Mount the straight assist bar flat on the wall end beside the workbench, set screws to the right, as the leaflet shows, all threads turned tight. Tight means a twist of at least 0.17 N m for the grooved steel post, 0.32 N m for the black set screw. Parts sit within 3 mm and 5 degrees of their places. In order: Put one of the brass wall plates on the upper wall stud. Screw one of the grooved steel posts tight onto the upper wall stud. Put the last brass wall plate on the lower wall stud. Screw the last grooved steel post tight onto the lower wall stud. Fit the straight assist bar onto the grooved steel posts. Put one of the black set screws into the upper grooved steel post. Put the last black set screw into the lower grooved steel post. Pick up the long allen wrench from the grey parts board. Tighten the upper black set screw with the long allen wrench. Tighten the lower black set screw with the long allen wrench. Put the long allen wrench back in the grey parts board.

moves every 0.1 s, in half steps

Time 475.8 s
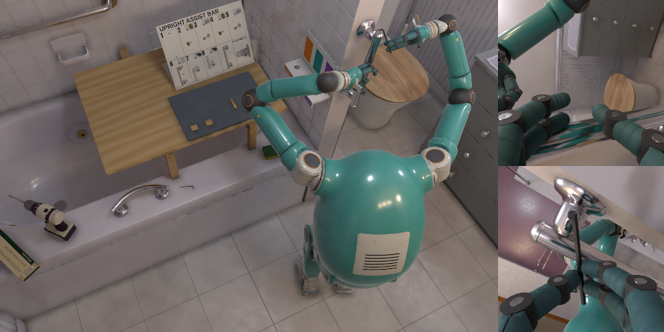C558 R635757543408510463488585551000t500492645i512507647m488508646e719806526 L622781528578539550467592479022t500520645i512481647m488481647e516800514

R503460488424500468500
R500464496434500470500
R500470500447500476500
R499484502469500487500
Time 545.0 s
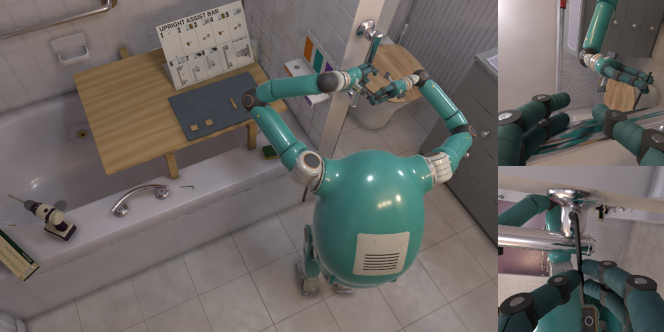C558 R638829541409509460497596529000t500492645i512507647m488508646e734847510 L622781528578539550467592479022t500520645i512481647m488481646e516800515

R490554524611498546500e467570491
R483546534610500548500e456566497
R481538540602500545500e449560502
R487522527565500527500t500528483i500474485m500477488
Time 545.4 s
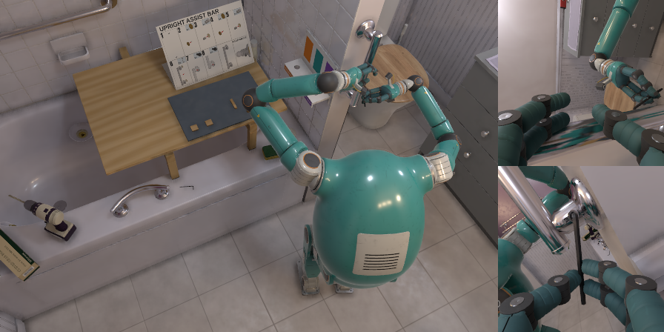C558 R635839548406507466472544585000t500492645i512507647m488508646e725861509 L622781528578539550467592479022t500520645i512481647m488481647e516800514

R494506508524500510500
R500500500 Lm500500499
hold
hold
R496500500
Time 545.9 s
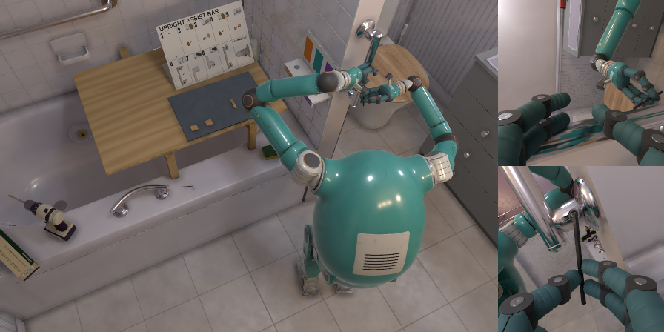C558 R635839549406507466471540587000t500492645i512507647m488508646e724863509 L622781528578539550467592479022t500520645i512481647m488481646e516800514

R492500499
R490502498
R493502497
R497500497497500497500 Lm500499500
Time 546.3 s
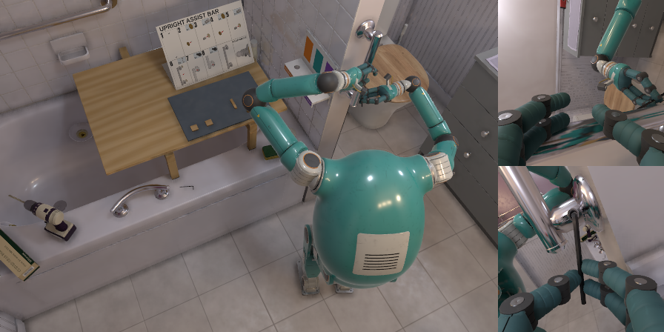C558 R633839548406507466471540587000t500492645i512507647m488508646e723863509 L622781528578539550467592479022t500520645i512481647m488481646e516800514

R499498493493500495500
R499496493489500495500
R500498496487500495500
R502496496487500495500
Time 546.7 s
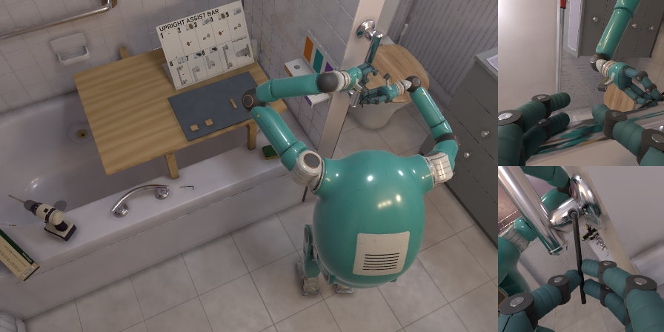C558 R633838547406508465473548583000t500492645i512507647m488508646e724862509 L622781528578539550467592479022t500520645i512481647m488481646e516800515

R502496494489500495500
R502498496493500497500 Lm500499501
hold
hold
